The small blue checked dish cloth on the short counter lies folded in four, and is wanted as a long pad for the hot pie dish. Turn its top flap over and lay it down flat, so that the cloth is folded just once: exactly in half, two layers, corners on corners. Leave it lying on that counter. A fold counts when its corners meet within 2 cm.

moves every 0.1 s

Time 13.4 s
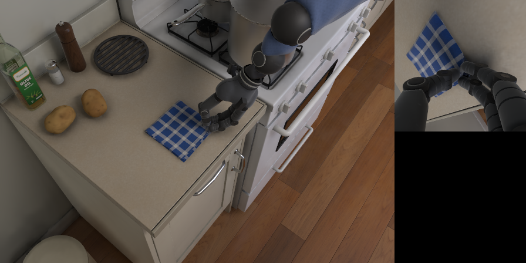C556 R510708396453588494587547512000t500489676i515511678m485506678e639588447

R499498498t500504500i500495500m500496500
R496496498t500504500i500495500
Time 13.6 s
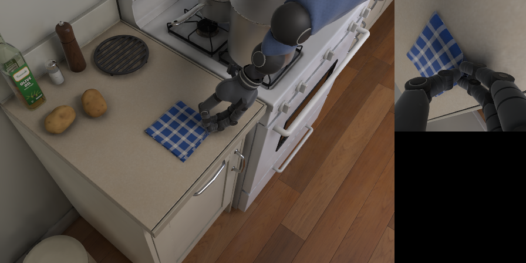C556 R509707396453588494587547512000t500490677i515508678m485504678e639588446

R493493498t500505500i500495500
R491491498t500503500i500497500
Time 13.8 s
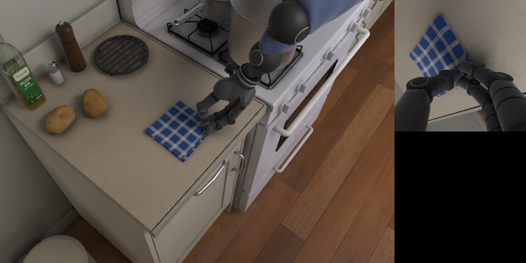C556 R507706396453588494587547512000t500491678i515508679m485504679e638588446

R491490498t500506497i500494497m500495498
R495493498t500511495i500490496m500492497
